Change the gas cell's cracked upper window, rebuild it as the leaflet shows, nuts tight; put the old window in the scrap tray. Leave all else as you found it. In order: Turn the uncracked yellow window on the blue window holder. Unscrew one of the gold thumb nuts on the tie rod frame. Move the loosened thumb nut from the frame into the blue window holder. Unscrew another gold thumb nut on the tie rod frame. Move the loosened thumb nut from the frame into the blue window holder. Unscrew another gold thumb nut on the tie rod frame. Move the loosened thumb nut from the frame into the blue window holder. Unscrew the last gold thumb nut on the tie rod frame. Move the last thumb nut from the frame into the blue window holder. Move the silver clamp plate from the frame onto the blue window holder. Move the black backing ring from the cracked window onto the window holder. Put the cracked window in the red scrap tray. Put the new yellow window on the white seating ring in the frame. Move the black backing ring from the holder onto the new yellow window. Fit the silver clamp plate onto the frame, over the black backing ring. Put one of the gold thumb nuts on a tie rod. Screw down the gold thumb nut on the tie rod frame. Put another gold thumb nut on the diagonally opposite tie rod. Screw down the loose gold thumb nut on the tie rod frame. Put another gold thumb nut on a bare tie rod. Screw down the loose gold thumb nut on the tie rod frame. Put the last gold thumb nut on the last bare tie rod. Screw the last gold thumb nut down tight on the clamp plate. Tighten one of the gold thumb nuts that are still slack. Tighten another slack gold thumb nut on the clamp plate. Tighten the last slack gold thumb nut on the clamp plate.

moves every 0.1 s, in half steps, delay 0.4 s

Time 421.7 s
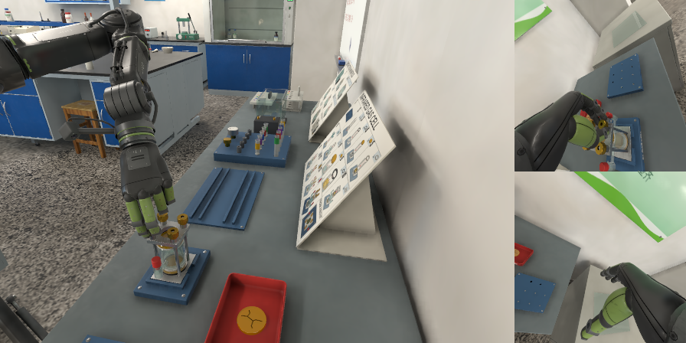C528 R428508259500600500591500458096t515488623i521606624m504606625r487607622l472604602e351494227 L455581351512599495474508596010t516465624i523440625m505440625r490458556l478458550e419511444

L501496498500564500500e528540471
L500498500499586502500
L501496498499606502500
L501496496500614500500
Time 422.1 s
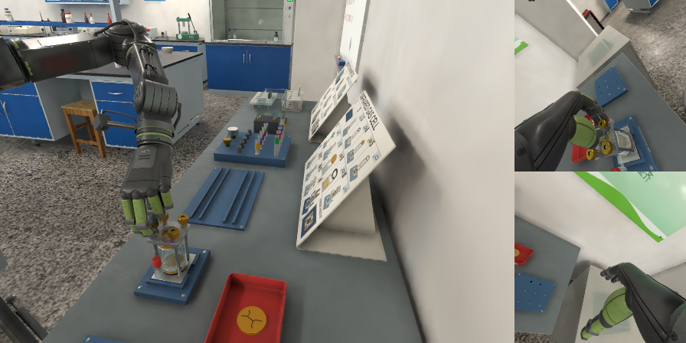C528 R428508259500600500591500458096t515488623i521606624m504606625r487607622l472604602e351494227 L456581352510599491514508599010t516465624i524440625m505440625r490457556l478458550e421519443

L501496496500616500500
L500496494501618498500e548502380
L498496496501612498500e538486380
L498496496503592500500t498485495
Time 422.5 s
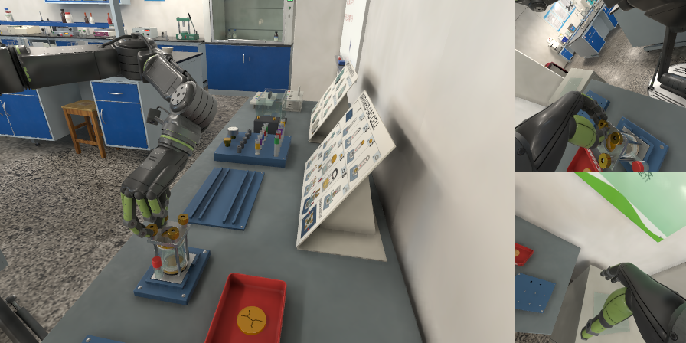C528 R428508259500600500591500458096t515488623i521606624m504606625r487607622l472604602e351494227 L456581351501599485576509564010t516465624i524440625m505440625r490457556l478458550e432524428

L497496497503568500500t499490497i499506498m500505498
L496496499503538500500t500498500i500501500m500501500
L497496500503514497500t500501500i500498500m500498500
L497496500503504497500t500503500i500496500m500496500
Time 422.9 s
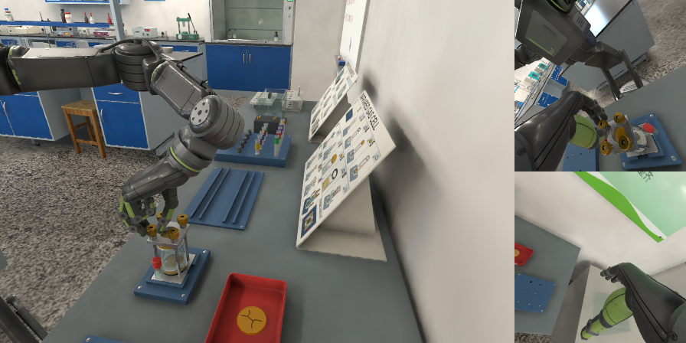C528 R428508259500600500591500458096t515488623i521606624m504606625r487607622l472604602e351494227 L456581351490599488599509490010t516465624i524440625m505440625r490457556l478458550e440523406

Lt500504500i500495500m500495500
Lt500503499
L499498502
Lt499502500m500499500r500502504l500501501
